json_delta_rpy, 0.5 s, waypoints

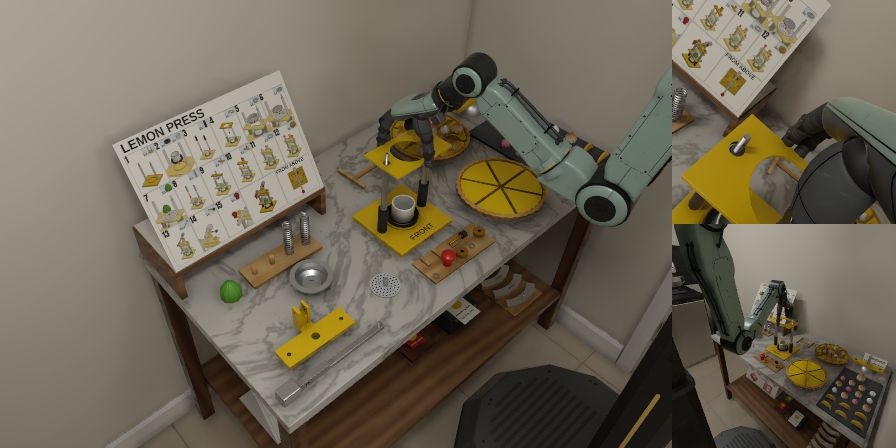R 564 129 237, 0 3 -100, 99 16 0, 104, tips 19 -6 149, 31 118 150, 8 116 150, -13 51 67. Base. Camera -173 969 1116, 54 -46 -71, -66 -75 -1

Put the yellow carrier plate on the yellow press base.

{"arm": {"position": {"x": 0.3, "y": -0.7, "z": -71.4}, "rotation": {"roll": -0.4, "pitch": -0.3, "yaw": 0.0}, "grip": 0.77, "thumb": {"thumb_x": 1.7, "thumb_y": 32.1, "thumb_z": 2.1}, "index": {"index_x": -1.2, "index_y": -20.9, "index_z": 2.5}, "middle": {"middle_x": 0.4, "middle_y": -12.5, "middle_z": -0.3}, "ring": {"ring_x": 0.0, "ring_y": 0.0, "ring_z": -0.1}}}
